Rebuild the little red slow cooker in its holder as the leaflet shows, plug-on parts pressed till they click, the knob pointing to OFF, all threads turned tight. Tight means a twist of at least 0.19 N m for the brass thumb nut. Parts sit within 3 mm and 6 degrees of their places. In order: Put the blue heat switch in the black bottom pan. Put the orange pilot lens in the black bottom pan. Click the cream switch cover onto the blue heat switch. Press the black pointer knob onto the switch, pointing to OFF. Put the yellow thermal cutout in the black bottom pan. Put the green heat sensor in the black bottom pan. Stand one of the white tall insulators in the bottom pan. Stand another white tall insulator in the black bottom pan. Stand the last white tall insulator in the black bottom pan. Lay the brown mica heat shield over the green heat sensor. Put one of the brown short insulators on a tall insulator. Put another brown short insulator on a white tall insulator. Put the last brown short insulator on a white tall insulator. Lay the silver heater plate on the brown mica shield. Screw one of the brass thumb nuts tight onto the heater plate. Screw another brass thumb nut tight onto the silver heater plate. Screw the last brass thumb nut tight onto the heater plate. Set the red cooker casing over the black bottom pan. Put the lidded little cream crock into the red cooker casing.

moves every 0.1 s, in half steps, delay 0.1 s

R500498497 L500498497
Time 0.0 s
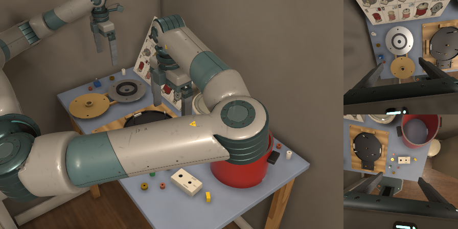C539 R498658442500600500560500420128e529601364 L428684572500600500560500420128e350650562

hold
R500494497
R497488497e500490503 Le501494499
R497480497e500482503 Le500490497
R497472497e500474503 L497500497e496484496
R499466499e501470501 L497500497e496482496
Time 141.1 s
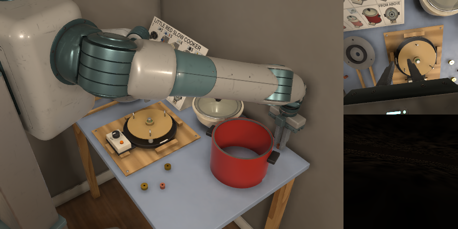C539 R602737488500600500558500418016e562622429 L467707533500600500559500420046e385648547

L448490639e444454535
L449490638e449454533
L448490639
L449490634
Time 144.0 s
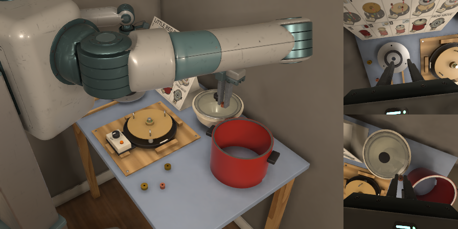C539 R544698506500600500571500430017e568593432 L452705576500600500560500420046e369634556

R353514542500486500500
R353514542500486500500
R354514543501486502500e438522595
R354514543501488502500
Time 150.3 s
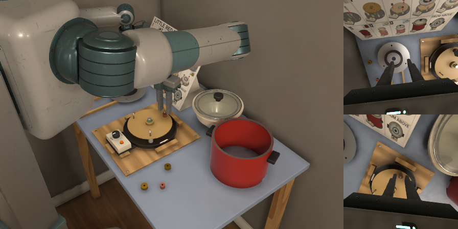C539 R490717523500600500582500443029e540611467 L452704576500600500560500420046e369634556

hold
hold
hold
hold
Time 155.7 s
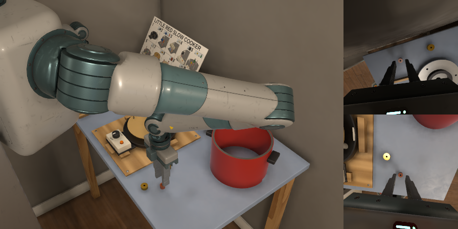C539 R489729440500600500558500418033e558624408 L397729591500600500590500544033e335641535

L498548496
L499534498
hold
L499506498
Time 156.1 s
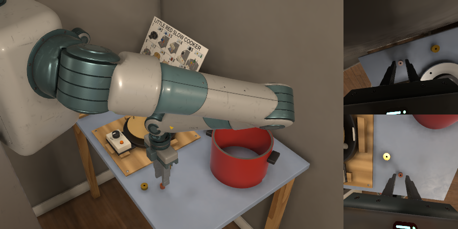C539 R489729440500600500558500418033e558624408 L397736590499600500589501545033e338644534

hold
hold
L501498497500500500467
hold
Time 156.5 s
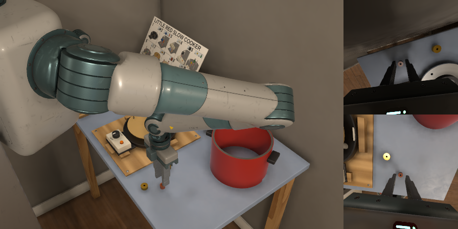C539 R489729440500600500558500418033e558624408 L397737590499600500589500545033e338644533

hold
hold
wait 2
L505466493
L511438483
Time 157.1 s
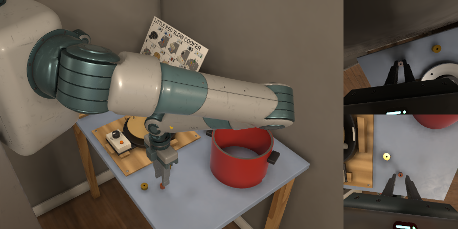C539 R489729440500600500558500418033e558624408 L397737590499600500589501545018e339644533

L533418459
L555418432e488484508
L574432408e503496505
L588444395e519506502
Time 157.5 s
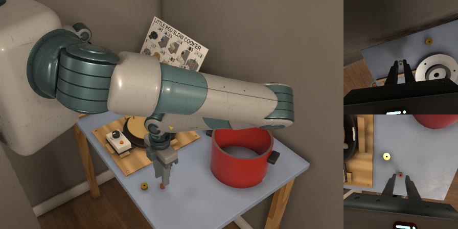C539 R489729440500600500558500418033e558624408 L402726584499600501589500545018e335642534

L596456386e533518499
L599460382
L599462382
L597462383
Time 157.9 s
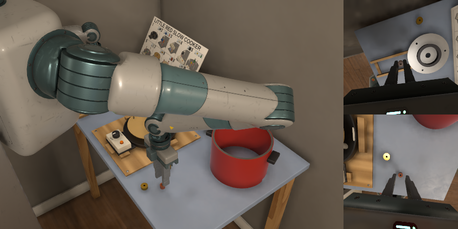C539 R489729440500600500557500418033e558624408 L415720569499600501589500545018e338643534

L597464383
L597464383
L597462383500502500500e586528492
L597462383e592526491
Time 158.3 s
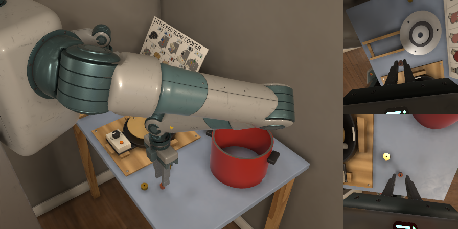C539 R489729440500600500558500418033e558624408 L432714549499600500589500545018e347649533

L597462383e600526489
L598464385e605516494
L592478390e599506496
L582498402e590508492
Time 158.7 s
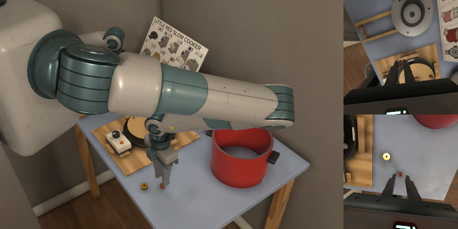C539 R489729440500600500558500418033e558624408 L447708531499600501589500545018e362653531

L561526426
L538548451
L519542475
L507528487
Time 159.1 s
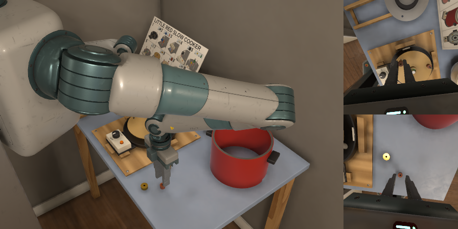C539 R489729440500600500558500418033e558624408 L457712520499600501590501545018e373655529

hold
hold
hold
hold
hold
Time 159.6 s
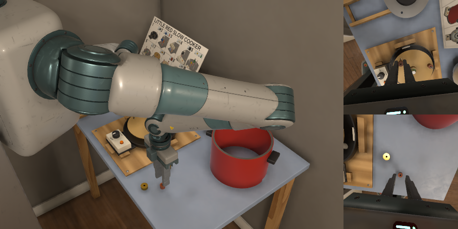C539 R489729440500600500558500418033e558624408 L458715519499600500590500544018e374656528

hold
L496498500
L495498503
hold
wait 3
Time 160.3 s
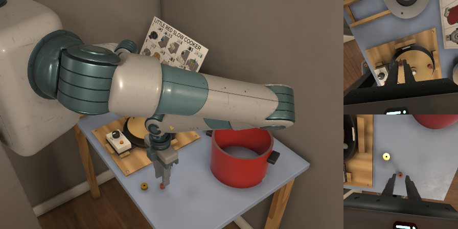C539 R489729440500600500558500418033e558624408 L457715520499600500590500545018e374656528

L499502498
L496506497
L496510497498500501500
L496510497
L497512499
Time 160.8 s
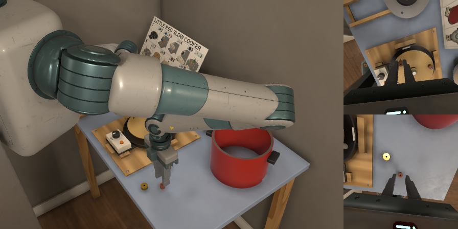C539 R489729440500600500558500418033e558624408 L457716519499600500590501545018e374657528

L499512498
L499512498
L499512498
L499512498
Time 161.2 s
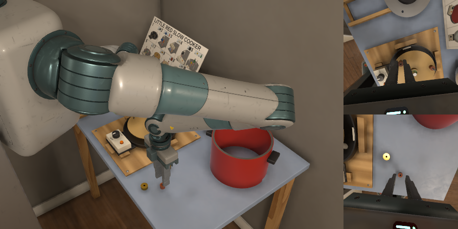C539 R489729440500600500558500418033e558624408 L457718519499600500590501545018e374657527

L497512499
L497512499
L497512499
L497512499
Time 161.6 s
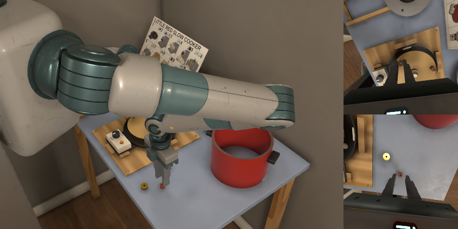C539 R489729440500600500558500418033e558624408 L457720519499600500590501544018e373658526

L499512498
L499512498
L499514498
L497514499
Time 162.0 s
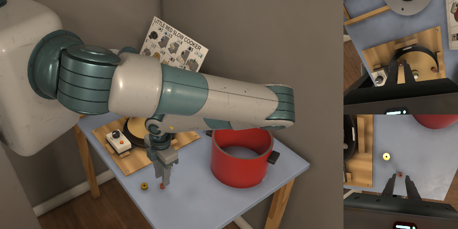C539 R489729440500600500558500418033e558624408 L457722519499600500590501545018e373659526

L497514499
L497510499
hold
hold
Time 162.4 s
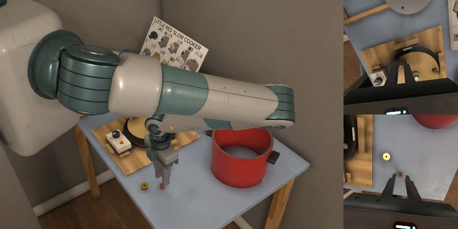C539 R489729440500600500558500418033e558624408 L457724519499600500590501545018e373659525

L499498498
hold
hold
hold
hold
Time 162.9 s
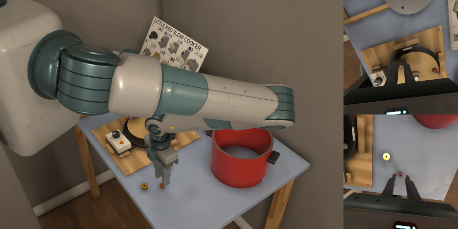C539 R489729440500600500558500418033e558624408 L457724519499600500590501545018e373659525

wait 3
R499502498 L497498499500500500512
R498518501
R498536501 L497494499
R498548501 L497470499
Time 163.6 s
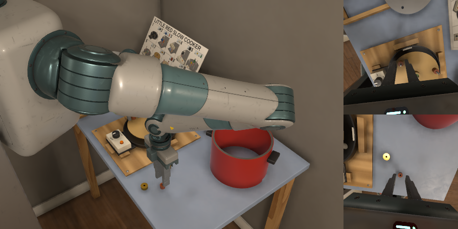C539 R489729440500600500558500418033e558624408 L457724519499600500590501545029e373659525

R497548499 L499444503
R497534499 L496420513
R499520498502500499467 L491414531500502500500
L484436560500506500500
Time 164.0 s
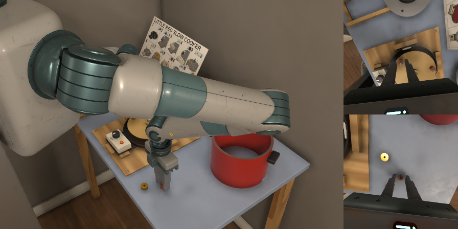C539 R489736440500600500558500418033e556628408 L457720520499600500590501544030e373658527

L477468591500508500540
L469502615500510500540
L467522629499510498540e467462533
L466532636501510497540
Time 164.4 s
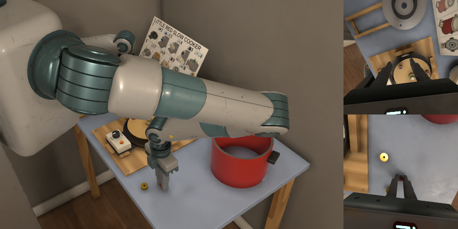C539 R489737440500600500558500418017e556629408 L454711532499600500591501541069e370652532

L466534639502510499530
L464536640502510499500
L463536638502512499500
L465536637502512499500
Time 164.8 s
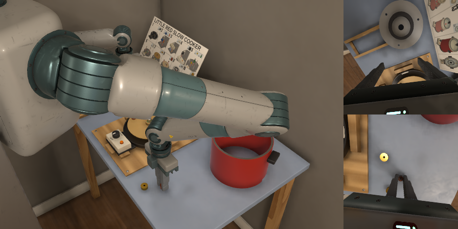C539 R489737440500600500558500418017e556629408 L449716553499600499593501536120e367647536

L465536634502510499500
L469532619502510499500
L474526599
L484516565
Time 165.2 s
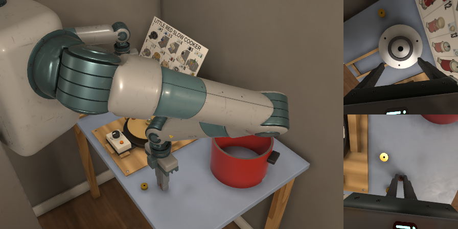C539 R489737440500600500558500418017e556629408 L444722574499600499595501531120e368643538

hold
hold
hold
hold
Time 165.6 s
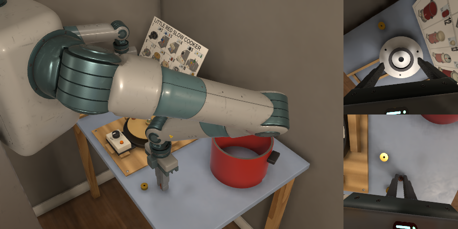C539 R489737440500600500558500418017e556629408 L442725582500600499596501529120e370642539

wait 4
L500498496
hold
hold
hold
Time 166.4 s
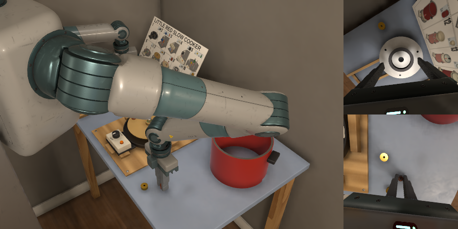C539 R489737440500600500558500418017e556629408 L442725582500600500596500529120e370642539

R496468506500504500500
R493438517500508500500
R488412547500518500500e507456539 L499496498
R480406575500528500500
R473414606499540498500
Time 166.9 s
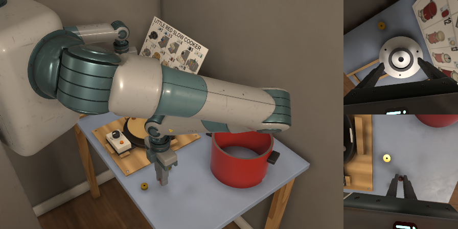C539 R488731443500600501554501416017e557626409 L442725582500600500596500529120e370642539

R468424622500546500500
R466434632500550500500
R465438634500552500500
R464438635500552500500
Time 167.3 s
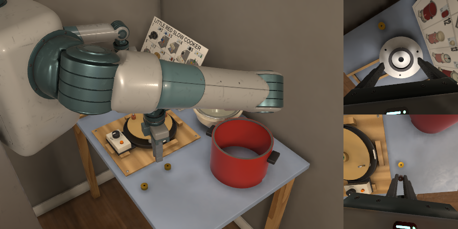C539 R484718461500600500534500406017e554621422 L442725582500600500596500529120e370642539

R465442633503550501500e453482589
R467456625503548501500
R472478611503542501500 L499498498
R479512582502532499500
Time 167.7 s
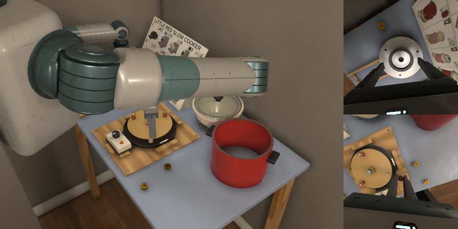C539 R479710482500600500507500400017e547619436 L442725582500600500596500529120e370642539

R487538554502520499500
R493542526
R496528509503506501500
hold
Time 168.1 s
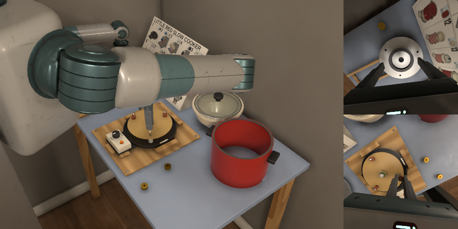C539 R476713493500600500493500400017e540622442 L442725583500600500596500529120e370642539

R499502498
R501500497500500500500
hold
hold
hold
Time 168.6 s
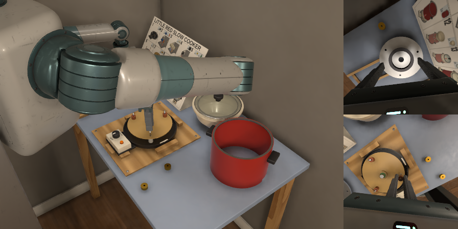C539 R476715493500600500492500400017e540623442 L442725582500600500596500529120e370642539

R501502497
R501506497
R501510497
R499512498
R499512498
